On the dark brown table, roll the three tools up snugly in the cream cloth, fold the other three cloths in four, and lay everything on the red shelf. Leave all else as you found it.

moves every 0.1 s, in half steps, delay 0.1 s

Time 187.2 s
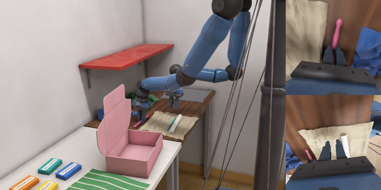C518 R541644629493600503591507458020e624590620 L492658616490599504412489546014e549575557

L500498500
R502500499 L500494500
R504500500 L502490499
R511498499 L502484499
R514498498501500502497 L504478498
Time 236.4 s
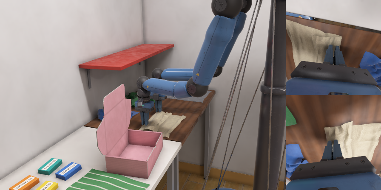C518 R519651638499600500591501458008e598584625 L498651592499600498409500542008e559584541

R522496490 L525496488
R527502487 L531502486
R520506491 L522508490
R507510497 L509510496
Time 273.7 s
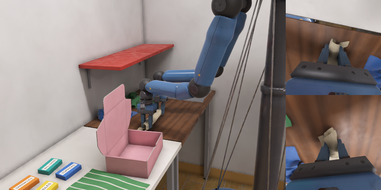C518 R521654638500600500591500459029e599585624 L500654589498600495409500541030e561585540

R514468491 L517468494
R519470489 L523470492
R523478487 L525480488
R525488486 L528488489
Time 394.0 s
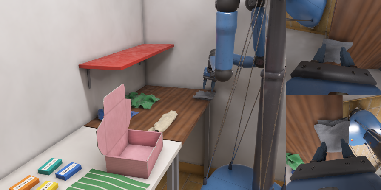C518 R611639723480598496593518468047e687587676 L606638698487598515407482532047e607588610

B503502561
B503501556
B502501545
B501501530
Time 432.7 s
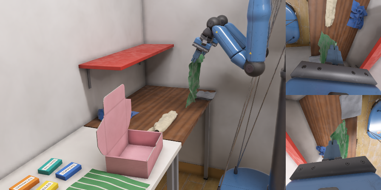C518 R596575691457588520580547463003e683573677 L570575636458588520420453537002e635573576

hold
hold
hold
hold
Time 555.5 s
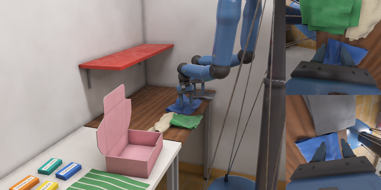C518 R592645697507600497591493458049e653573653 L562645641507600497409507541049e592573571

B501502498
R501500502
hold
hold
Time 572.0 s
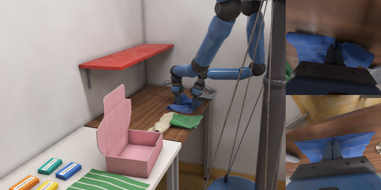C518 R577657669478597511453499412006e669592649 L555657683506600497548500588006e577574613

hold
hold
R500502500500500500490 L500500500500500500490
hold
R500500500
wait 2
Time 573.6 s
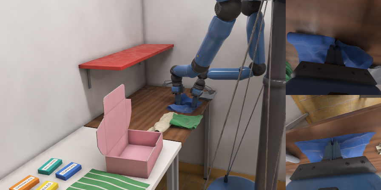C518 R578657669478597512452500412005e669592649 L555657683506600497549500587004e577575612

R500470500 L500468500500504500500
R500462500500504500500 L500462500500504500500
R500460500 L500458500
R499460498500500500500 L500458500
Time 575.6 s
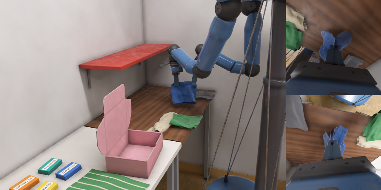C518 R578622676480598502498502400005e659593650 L551622676507600502502497600004e577581603

R490498518506470498500 L492498488503470501500
R490500518503470498500 L494498487504470500500
R490500518503470498500 L495498489504470500500
R487500518506470498500 L495500489503470501500
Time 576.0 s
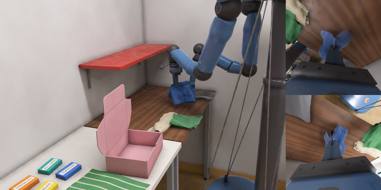C518 R575622680481598501521505402005e655593651 L549622674506600507479494598004e578583599

R487498518506470498500 L496500490503470501500
R487498518504470500500 L496498493504470500500
R486500516504470500500 L496500493504470500500
R484500515504470500500 L497500492504470500500
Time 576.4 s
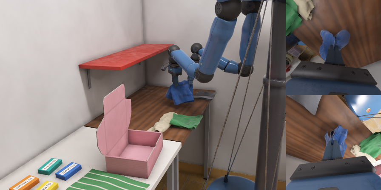C518 R573622683481598500541508409005e651593652 L548621672504599510460492591004e579584596

R483500514504470502500 L498500494504468502500
R481500515505470504500 L498500497503470505500
R481500515505470504500 L498502497503470505500
R481500515505470504500 L498500497505470504500
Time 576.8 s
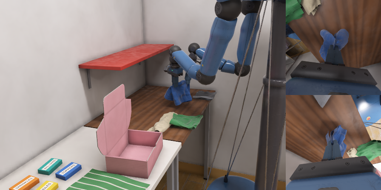C518 R569622687480598499560511421005e647593655 L548622671500599514440489579004e580586593

R479500516503470505500 L500502496505470504500
R478502514503470505500 L498504494505470504500
R477504512506470506500 L498502497503470505500
R476502515506470506500 L501502497503470505500
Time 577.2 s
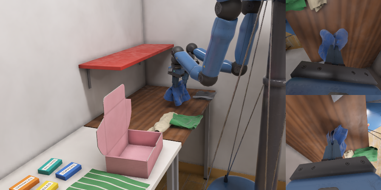C518 R563622690477597496578516440005e643592657 L547622670492598517422483560004e583588590

R480502513503472505500 L501502497505474504500
R481502512502478503500 L501502497504478502500
R487502509504484502500 L501502497501484502500
R492500503501490502500 L499502498501490502500
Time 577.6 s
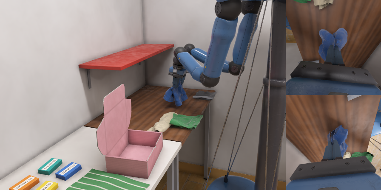C518 R559623693475597495588520456005e640592659 L547623669486598517413480544004e584588588

R497500499
R500500500500498500500
hold
hold
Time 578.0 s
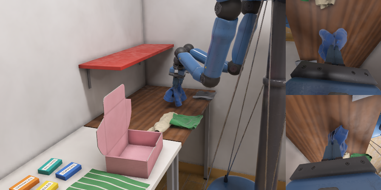C518 R558623693475597494589521460005e639592660 L547623669485597517411479542004e585588588

hold
L502500499500498500500
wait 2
L500498500
hold
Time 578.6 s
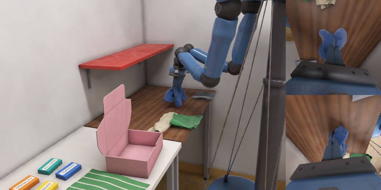C518 R558623693475597494589521460005e639592660 L547623669485597517411479541004e585588588

hold
hold
hold
R498498501501500502500 L498500501502500503500
R494498502503500505500 L495500503502500506500
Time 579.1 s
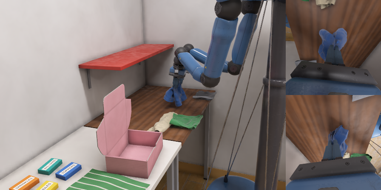C518 R558623693475597494589521460005e639592660 L547623669485597517411479541004e585589588

R489500505506500513500 L490500504505500511500
R485502507509500518500 L487502506508500516500
R487504506510500520500 L487504506511500521500
R489506505511500524500 L487504506511500524500
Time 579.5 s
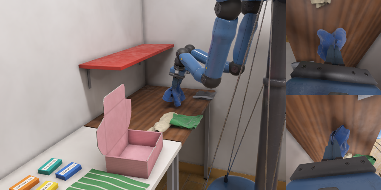C518 R556624694467594498587530460005e642592658 L545624670477595520413471540004e586589586

R490508504512500526500 L490508504511500524500
R493510504511500524500 L492510503512500523500
R495512503510500522500 L495512503512500523500
R498514501510500520500 L498514501510500520500
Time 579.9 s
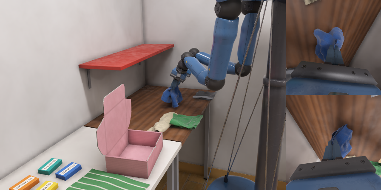C518 R554625695451587505580547464005e650593654 L543625671461588528420453537004e589591580

R507518496507500515500 L507518496507500515500
R518522491504500510500 L518522491
R524520489501500502500 L524520489
R527514487499500498500 L527516487499500498500
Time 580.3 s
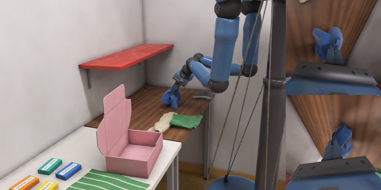C518 R556630694441580509574558466005e659593648 L545630670452581532426442534004e592592574

R529510486498500497500 L529512486498500497500
R532510487498500494500 L531510485497500495500
R532510487497500492500 L531508485497500492500
R531510485497500492500 L531510485496500490500
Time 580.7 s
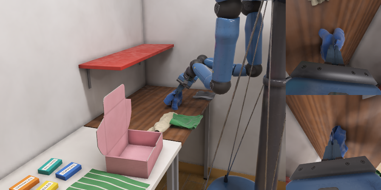C518 R562632692444582508576555466005e663593646 L551633668453583531425444535004e593593571

R531512485496500490500 L531512485496500490500
R531514485495500489500 L531512485495500489500
R531512485492500488500 L532512487494500487500
R529512486492500488500 L532512487492500488500
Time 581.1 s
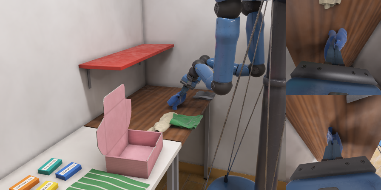C518 R570635688451587505580548464005e667592644 L558635664461588528420453537004e594593569

R530514488495500489500 L529514486495500489500
R530516488495500489500 L529516486495498489500
R531516485494500487500 L529516486495500489500
R529516486494500487500 L529516486495500489500
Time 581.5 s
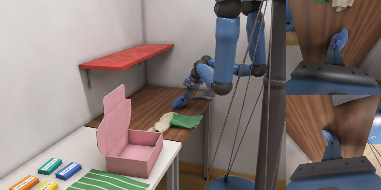C518 R575638686457590502583540462005e668592643 L564638661468591525417460538004e594593568

R527516487495500489500 L529518486494500487500
R527518487495500489500 L527518487494500490500
R529520486495500489500 L527518487494500490500
R530520488495500489500 L529518486495500489500
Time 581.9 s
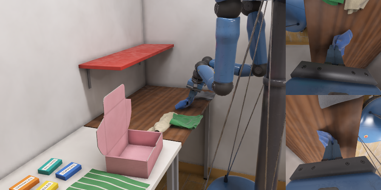C518 R582642683466594498586531460005e670591642 L571642659475595521414469540004e595593567

R529518489495500489500 L527518487495500489500
R527518487496500490500 L527518487495500489500
R527518487497500492500 L527518487496500490500
R526518488497498492500 L527520487497500492500
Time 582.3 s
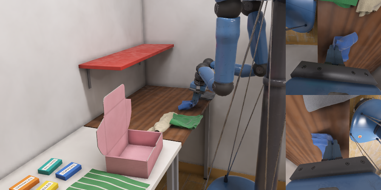C518 R589647680474596495589522459005e672591640 L578647655484597517411478541004e595593565

R526518488496498493500 L526520488498500494500
R527520487496500493500 L525518487497500495500
R526520486498500494500 L526518486497500495500
R525518487498500494500 L526518488498500494500
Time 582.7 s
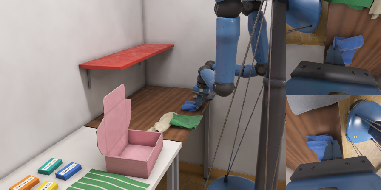C518 R595651677478597492590517459005e675590638 L583651652488598515411483542004e595593563

R524516489497500495500 L522516490498500494500
R519514493497500495500 L520514490497500495500
R513510494 L515510493498500497500
R510506496 L510506496498500497500
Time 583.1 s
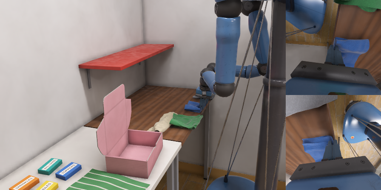C518 R599654675481598491590513459005e676589637 L588654650492599514410487542004e595593562

R506504498501500497500
hold
hold
hold
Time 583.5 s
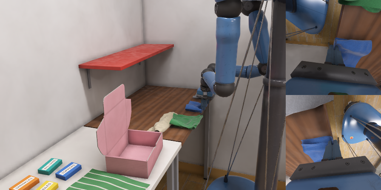C518 R600655674483598491590512459005e677589636 L589655650493599513410488542004e595593562

hold
R498498501 L498498501
R495492503 L495492503
R490482504500500500500 L489480505501500502500
R485470507 L485470507
R481464507501500502500 L481464507501500502500
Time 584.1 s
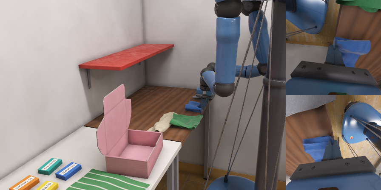C518 R599653675483598491590512459005e676589637 L588653650493599513410488542004e595593563

R478460510 L478462510
R474460512500500504500 L474462512502498503500
R474462512500500504500 L475460513
R473462513502500503500 L473462513500500504500
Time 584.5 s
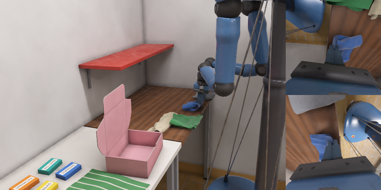C518 R594645677481598492590514459005e673590639 L583645653491599514410486541004e595593564

R473462513502500503500 L471464514500500504500
R471462514500500504500 L471464514502500503500
R471464514500500504500 L471464514503500505500
R469466515502500503500 L471464514
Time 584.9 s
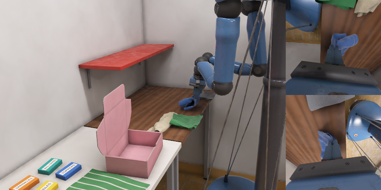C518 R588636680478597493590518459005e668592642 L577636656488598516411483541004e594593568

R468468513502500503500 L469466515500500504500
R466468514503500505500 L466470514502500506500
R466468514504500507500 L466470514504500507500
R465470513504500507500 L466470514504500507500
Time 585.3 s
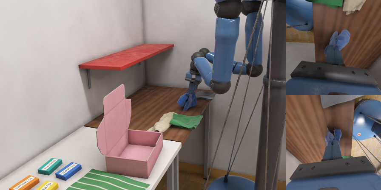C518 R580628683474596495589522460005e661593647 L569628659484597517412478541004e593592573

R464470514504502507500 L465470515504500507500
R462472515504502507500 L462470515504500507500
R462472515506500506500 L462472515504500507500
R462472515506500506500 L462474515504500507500
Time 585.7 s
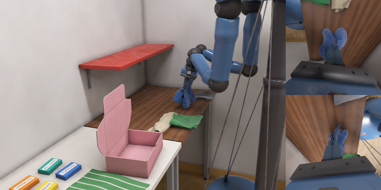C518 R573622686469595498587527460005e656593650 L562622662480596520413473541004e592592576

R462474515504500507500 L462474515504500507500
R464478514503500505500 L465478513503500505500
R469482510503500505500 L470480512503500505500
R478488507 L478486510
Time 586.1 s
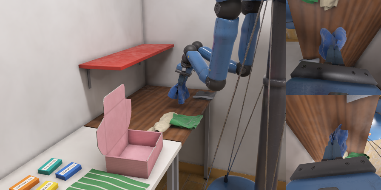C518 R565617689466594501586532461005e649593654 L554617665476594523414468540004e589591580

R487492506502500503500 L486492504500500504500
hold
R500498500 L500498500
hold
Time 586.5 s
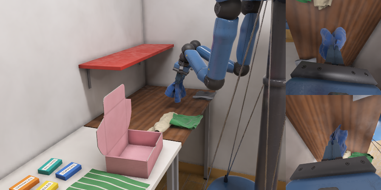C518 R561615691464593503586534461005e647593655 L550615667473593524415465540004e589591582

hold
hold
R500498500 L500498500
R500488500e498490501 L500490500e500490500
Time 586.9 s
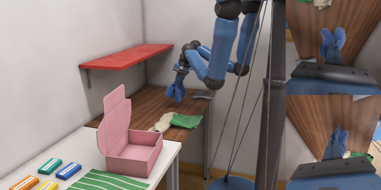C518 R561615691464593503585535461005e647593655 L550615666473593524415465540004e589591582

R500472500e498474501 L500474500e500474500
R500458500e497462502 L502458499e498462501
R500450500e495458503 L502448499e498458504
R502454499e497458502 L500452500e499458503
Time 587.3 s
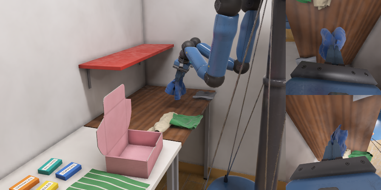C518 R561609691464593503585535461005e647588655 L550609667473593524415465540004e589586582

R502458499e498460501 L500458500e498458501
R500462500e500460500 L500462500e500460500
R500462500e498460501 L500462500e500460500
R500466500e502460499 L502468499e501462497
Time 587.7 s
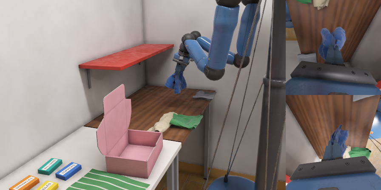C518 R561599691464593503586534461005e646579655 L550599667473593524415465540004e588577583

R500480500e503470498 L502482499e501470494
hold
hold
R500500500
